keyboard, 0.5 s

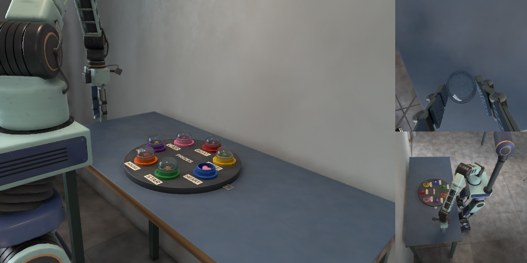R -369 348 1161, -1 100 1, 66 1 -75, 50. Base. Camera 412, 1 33 94, 100 -4 0

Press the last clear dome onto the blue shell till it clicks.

> d76 r33 s74 x8
